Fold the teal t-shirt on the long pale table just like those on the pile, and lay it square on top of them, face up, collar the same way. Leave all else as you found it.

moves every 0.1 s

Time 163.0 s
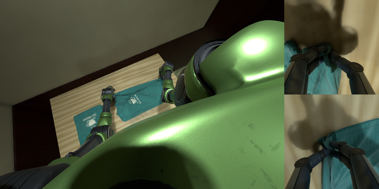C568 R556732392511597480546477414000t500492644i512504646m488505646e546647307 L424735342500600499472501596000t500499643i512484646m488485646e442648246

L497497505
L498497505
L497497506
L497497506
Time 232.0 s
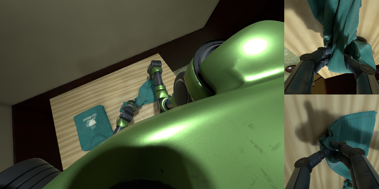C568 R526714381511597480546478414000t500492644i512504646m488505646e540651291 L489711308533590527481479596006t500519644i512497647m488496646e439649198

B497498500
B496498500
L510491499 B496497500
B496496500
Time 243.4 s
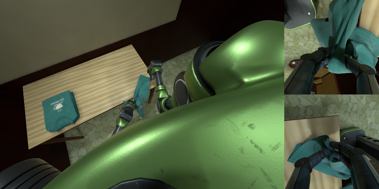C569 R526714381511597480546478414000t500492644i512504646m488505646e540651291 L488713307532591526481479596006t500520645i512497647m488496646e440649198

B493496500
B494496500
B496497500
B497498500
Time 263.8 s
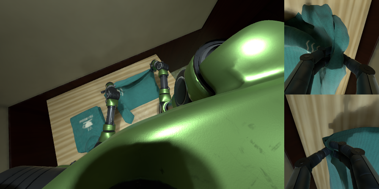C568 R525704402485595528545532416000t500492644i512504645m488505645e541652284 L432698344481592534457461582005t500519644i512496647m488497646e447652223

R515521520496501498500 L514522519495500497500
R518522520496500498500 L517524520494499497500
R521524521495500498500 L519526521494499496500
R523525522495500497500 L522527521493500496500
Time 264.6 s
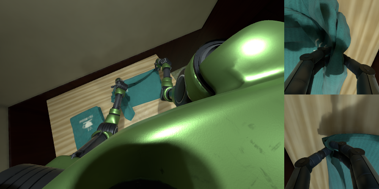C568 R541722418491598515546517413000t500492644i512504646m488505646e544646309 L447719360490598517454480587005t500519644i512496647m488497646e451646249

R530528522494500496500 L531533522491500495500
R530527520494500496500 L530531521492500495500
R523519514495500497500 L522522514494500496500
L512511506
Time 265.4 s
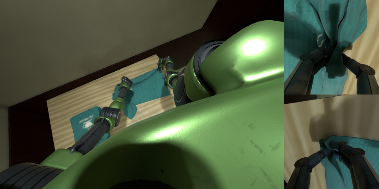C568 R551731425495600508547509412000t500492644i512504646m488505646e550634330 L457729367495600508454491588005t500519644i512496647m488496646e456635270

hold
hold
hold
R499498499
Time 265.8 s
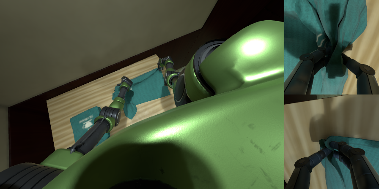C569 R551732424495600508547509412000t500492644i512504646m488505646e550634330 L457729366495600508454491588005t500519644i512496647m488496646e455635270

R499498498
hold
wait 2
Lt500474488i500521488m500520489
Lt500486494i500507494m500505495
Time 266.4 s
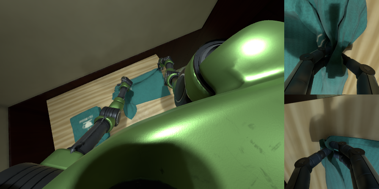C568 R551732425495600508547509412000t500492644i512504646m488505646e550634331 L457729366495600508454491588005t500519644i512496647m488496646e456635270

Lt500505500i500484499m500483500
Lt500516502i500476500m500472501
Lt500520502i500473500m500470500
Lt500516501i500478500m500478500
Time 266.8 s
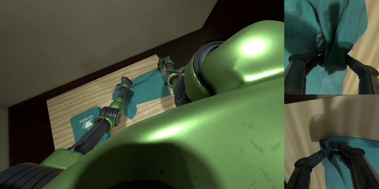C568 R551732425495600508547509412000t500492644i512504646m488505646e550634331 L457729366495600508453491588038t500530645i512476647m488474647e456635270

Lt500506500i500489500m500491500
Li500496500m500499500
Lt500499500
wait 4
L499498498
L499496498
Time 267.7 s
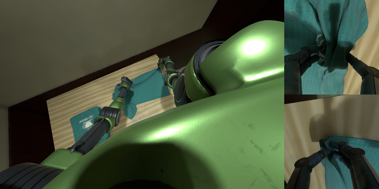C568 R551732425495600508547509412000t500492644i512504646m488505646e550634331 L457729366495600508453491588054t500536645i512465646m488465646e456635270

L500494498
L500492498
L500490499
L500488498
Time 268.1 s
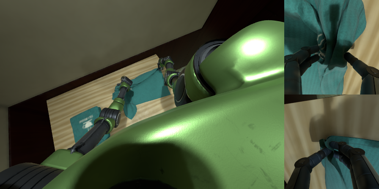C568 R551732425495600508547509412000t500492644i512504646m488505646e550634331 L457727366495600508453491588054t500536645i512465646m488465646e455637268

L499483496501499500500
L499477492
L498470488502497501500
L497466485503496501500
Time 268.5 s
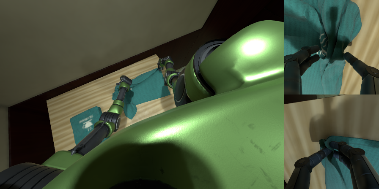C568 R551732424495600508547509412000t500492644i512504646m488505646e550634330 L457720365495599509452490587054t500536645i512465646m488465646e454640262

L496466482503495501500
L495468481503495501500
L493472480502495501500
L491475480502495500500
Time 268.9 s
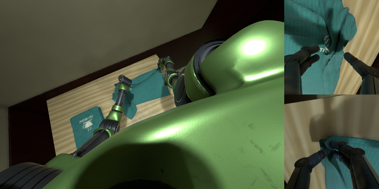C568 R551732425495600508547509412000t500492644i512504646m488505646e550634331 L455709359493599513447486584054t500536645i512465646m488465646e453645252

L489477478501495500500
L487478477501494500500
L484478474501494500500
L482479473501494500500
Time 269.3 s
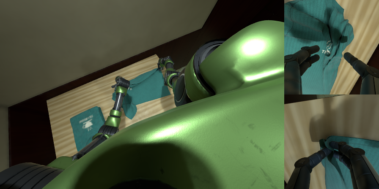C568 R551732425495600508547509412000t500492644i512504646m488505646e550634331 L451701351493599514442484580054t500536645i512465646m488465646e451648244

L480480470501494500500
L478481469501493500500
L475482467501493499500
L473483466501492499500
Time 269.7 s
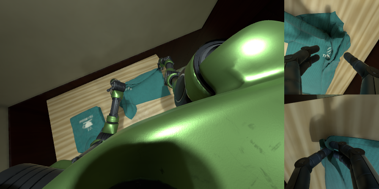C568 R551732425495600508547509412000t500492644i512504646m488505646e550634331 L444694341492599515436484575054t500536645i512465646m488465646e449650234

L471485463501492499500
L470486462501492500500
L468487460501492499500
L466489459501492499500
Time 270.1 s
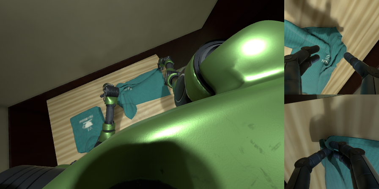C568 R551732425495600508547509412000t500492644i512504646m488505646e550634331 L434689329492598516429483568054t500536645i512465646m488465646e447652223

L463490457500491499500
L466492459500492499500
L477495472500494500500
hold
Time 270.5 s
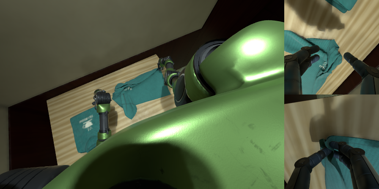C568 R551732425495600508547509412000t500492644i512504646m488505646e550634331 L423686316492598515422484561054t500536645i512465646m488465646e448652212

hold
hold
hold
hold
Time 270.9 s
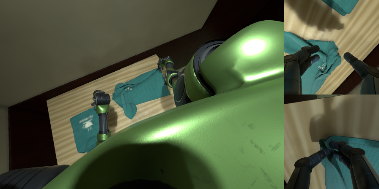C568 R551732425495600508547509412000t500492644i512504646m488505646e550633331 L422686315491598515422484560054t500536645i512465646m488465646e447652211

hold
hold
hold
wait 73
L501505505500502499500t500495500i500505500m500505500
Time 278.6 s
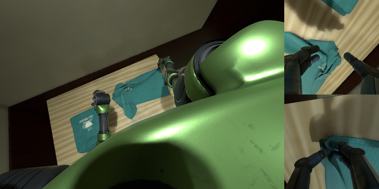C568 R551732425495600508547509412000t500492644i512504646m488505646e550633331 L422686315491598515422484560054t500536645i512465646m488465646e448652211

L502510512499505499500
L504516519498507499500t500495500i500505500m500505500
L505520524497509499500i500502500m500502500
L506523528496510499500t500489497i500508498m500508498
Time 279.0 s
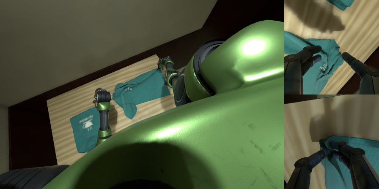C568 R551732425495600508547509412000t500492644i512504646m488505646e550633331 L423691321493599513426486566044t500531645i512470647m488470647e447652217

L506525531496511499500t500496500i500503500m500503500
L507527533497512499500t500491498i500508499m500508499
L507529534497512499500t500504502i500498501m500497501
L507529535496512499500
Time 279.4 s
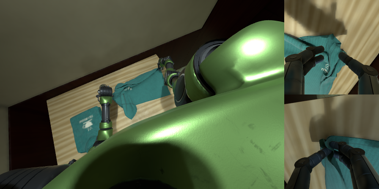C568 R551732425495600508547509412000t500492644i512504646m488505646e550634331 L425701332496600509436490576031t500524644i512476646m488476646e446651228

L508529535496513499500
L507528535496512499500t500503500
L507527533497512499500
L507525531497511498500i500499500
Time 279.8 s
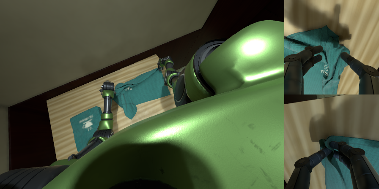C568 R551732425495600508547509412000t500492644i512504646m488505646e550634331 L428711345498600504448496585040t500529645i512472647m488472646e445649241

L506523527498510499500
L505519524498509499500
L504516519498507499500
L503509512
